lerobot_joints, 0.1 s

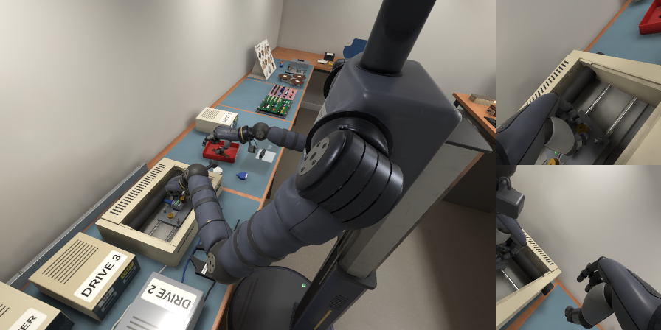R joints -15 21 -2 114 32 -26 -18, 503 -229 180, 56 10 -82, 77 31 56, 32, tips 15 15 124, 15 79 125, 6 43 74, -10 41 66, -21 39 59. L joints 24 6 -52 80 0 -61 38, 525 -27 62, 0 0 -100, -96 28 0, 7, tips 14 -30 124, 17 -59 125, 7 -45 70, -10 -41 63, -21 -41 56. Torso joints 864. Base. Camera 130 491 764, 21 -74 -63, -93 -35 10
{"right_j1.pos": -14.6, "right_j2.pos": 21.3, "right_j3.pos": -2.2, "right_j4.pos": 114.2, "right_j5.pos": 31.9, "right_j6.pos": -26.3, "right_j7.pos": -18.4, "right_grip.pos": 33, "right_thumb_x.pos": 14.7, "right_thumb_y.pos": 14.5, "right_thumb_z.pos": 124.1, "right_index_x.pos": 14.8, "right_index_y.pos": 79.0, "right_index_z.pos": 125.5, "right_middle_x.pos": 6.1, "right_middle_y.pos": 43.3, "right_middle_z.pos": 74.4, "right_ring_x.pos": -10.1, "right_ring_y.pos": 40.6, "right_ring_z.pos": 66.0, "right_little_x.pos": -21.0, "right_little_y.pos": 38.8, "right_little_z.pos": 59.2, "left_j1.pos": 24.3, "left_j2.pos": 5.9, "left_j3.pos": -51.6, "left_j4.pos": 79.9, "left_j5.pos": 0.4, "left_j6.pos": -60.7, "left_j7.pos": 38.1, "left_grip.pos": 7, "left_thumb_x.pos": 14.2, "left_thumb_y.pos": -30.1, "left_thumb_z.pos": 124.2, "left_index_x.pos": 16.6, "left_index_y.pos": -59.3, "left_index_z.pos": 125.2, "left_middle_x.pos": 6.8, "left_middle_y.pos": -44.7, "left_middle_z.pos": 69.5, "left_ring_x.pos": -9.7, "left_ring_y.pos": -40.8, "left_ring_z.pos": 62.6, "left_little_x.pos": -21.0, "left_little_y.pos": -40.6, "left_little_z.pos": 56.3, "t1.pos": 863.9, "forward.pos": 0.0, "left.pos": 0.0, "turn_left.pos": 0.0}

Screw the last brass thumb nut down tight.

{"right_j1.pos": -14.6, "right_j2.pos": 21.3, "right_j3.pos": -2.2, "right_j4.pos": 114.2, "right_j5.pos": 31.9, "right_j6.pos": -26.3, "right_j7.pos": -18.4, "right_grip.pos": 33, "right_thumb_x.pos": 14.7, "right_thumb_y.pos": 14.6, "right_thumb_z.pos": 124.1, "right_index_x.pos": 14.8, "right_index_y.pos": 79.0, "right_index_z.pos": 125.5, "right_middle_x.pos": 6.1, "right_middle_y.pos": 43.2, "right_middle_z.pos": 73.8, "right_ring_x.pos": -10.2, "right_ring_y.pos": 40.3, "right_ring_z.pos": 65.9, "right_little_x.pos": -21.0, "right_little_y.pos": 38.9, "right_little_z.pos": 58.8, "left_j1.pos": 24.3, "left_j2.pos": 5.9, "left_j3.pos": -51.6, "left_j4.pos": 79.9, "left_j5.pos": 0.4, "left_j6.pos": -60.7, "left_j7.pos": 38.2, "left_grip.pos": 0, "left_thumb_x.pos": 12.2, "left_thumb_y.pos": -47.2, "left_thumb_z.pos": 119.2, "left_index_x.pos": 19.0, "left_index_y.pos": -43.7, "left_index_z.pos": 119.9, "left_middle_x.pos": 6.8, "left_middle_y.pos": -44.8, "left_middle_z.pos": 68.9, "left_ring_x.pos": -9.8, "left_ring_y.pos": -40.7, "left_ring_z.pos": 61.9, "left_little_x.pos": -20.7, "left_little_y.pos": -40.6, "left_little_z.pos": 56.4, "t1.pos": 863.9, "forward.pos": 0.0, "left.pos": 0.0, "turn_left.pos": 0.0}
